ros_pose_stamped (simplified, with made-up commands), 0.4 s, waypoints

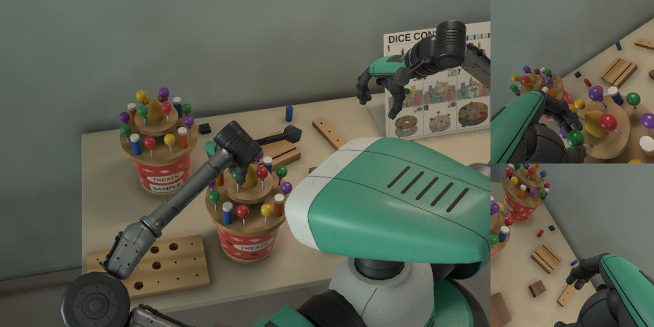R 339 -301 357, -1 -1 -100, 100 1 -1, 53, tips 15 13 124, 24 80 125, 7 81 125, -10 40 66, -21 39 59. L 444 -6 280, -1 -6 -100, -90 44 -2, 18, tips 15 -29 124, 24 -61 126, 7 -63 125, -10 -42 57, -22 -42 52. Base. Camera -137 486 1126, 51 -45 -73, -66 -75 0
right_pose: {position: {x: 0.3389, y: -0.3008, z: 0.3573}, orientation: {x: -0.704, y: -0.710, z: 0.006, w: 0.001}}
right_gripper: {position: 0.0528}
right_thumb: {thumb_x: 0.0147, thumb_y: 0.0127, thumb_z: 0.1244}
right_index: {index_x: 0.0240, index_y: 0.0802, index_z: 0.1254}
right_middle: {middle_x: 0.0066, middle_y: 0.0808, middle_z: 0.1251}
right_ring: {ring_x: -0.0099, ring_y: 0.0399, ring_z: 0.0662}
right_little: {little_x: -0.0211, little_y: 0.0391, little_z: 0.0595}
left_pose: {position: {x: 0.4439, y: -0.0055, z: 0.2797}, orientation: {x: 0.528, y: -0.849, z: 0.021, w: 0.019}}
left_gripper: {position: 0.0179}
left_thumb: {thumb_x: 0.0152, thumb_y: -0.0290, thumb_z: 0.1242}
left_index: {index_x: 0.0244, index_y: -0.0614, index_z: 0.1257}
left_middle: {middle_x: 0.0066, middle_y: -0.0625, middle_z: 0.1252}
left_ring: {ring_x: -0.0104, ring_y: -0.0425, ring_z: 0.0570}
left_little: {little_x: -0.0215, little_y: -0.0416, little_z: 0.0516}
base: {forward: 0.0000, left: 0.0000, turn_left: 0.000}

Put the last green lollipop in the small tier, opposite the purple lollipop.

right_pose: {position: {x: 0.3388, y: -0.3007, z: 0.3573}, orientation: {x: -0.704, y: -0.710, z: 0.006, w: 0.001}}
right_gripper: {position: 0.0533}
right_thumb: {thumb_x: 0.0148, thumb_y: 0.0123, thumb_z: 0.1244}
right_index: {index_x: 0.0239, index_y: 0.0804, index_z: 0.1255}
right_middle: {middle_x: 0.0066, middle_y: 0.0812, middle_z: 0.1255}
right_ring: {ring_x: -0.0099, ring_y: 0.0400, ring_z: 0.0663}
right_little: {little_x: -0.0213, little_y: 0.0395, little_z: 0.0590}
left_pose: {position: {x: 0.4421, y: -0.0062, z: 0.2709}, orientation: {x: 0.528, y: -0.849, z: 0.021, w: 0.019}}
left_gripper: {position: 0.0026}
left_thumb: {thumb_x: 0.0161, thumb_y: -0.0361, thumb_z: 0.1231}
left_index: {index_x: 0.0233, index_y: -0.0583, index_z: 0.1247}
left_middle: {middle_x: 0.0065, middle_y: -0.0592, middle_z: 0.1240}
left_ring: {ring_x: -0.0105, ring_y: -0.0426, ring_z: 0.0579}
left_little: {little_x: -0.0216, little_y: -0.0406, little_z: 0.0524}
